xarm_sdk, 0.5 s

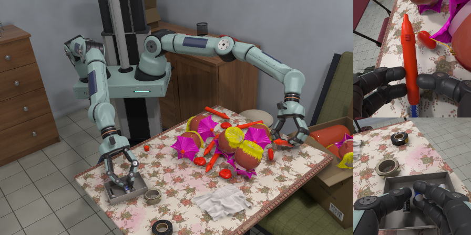R 882 206 761, 64 40 -66, 41 -90 -15, 0, tips 0 -12 177, 15 10 178, -15 12 179. L 655 814 755, 71 -15 -69, -54 -74 -39, 14, tips 0 18 158, 15 -19 159, -15 -18 160. Camera 1802 544 1562, -86 -13 -50, -10 99 -8
right.set_servo_cartesian([881.5, 205.6, 760.8, -166.8, -47.7, 14.6])
right.set_gripper_position(3)
right.move_thumb(0.0, -11.8, 177.0)
right.move_index(15.2, 10.3, 178.3)
right.move_middle(-15.2, 12.0, 179.2)
left.set_servo_cartesian([654.9, 814.3, 754.8, -150.4, -37.6, -55.1])
left.set_gripper_position(78)
left.move_thumb(0.0, 18.2, 157.5)
left.move_index(15.2, -18.6, 159.5)
left.move_middle(-15.2, -18.1, 159.8)

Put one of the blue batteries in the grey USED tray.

right.set_servo_cartesian([880.5, 209.9, 768.2, -166.7, -47.7, 14.4])
right.set_gripper_position(402)
right.move_thumb(0.0, -44.1, 176.8)
right.move_index(15.2, 51.0, 176.4)
right.move_middle(-15.2, 51.2, 176.5)
left.set_servo_cartesian([654.8, 814.2, 754.6, -150.4, -37.7, -55.1])
left.set_gripper_position(2)
left.move_thumb(0.0, 8.3, 152.3)
left.move_index(15.2, -9.5, 155.2)
left.move_middle(-15.2, -8.1, 154.8)
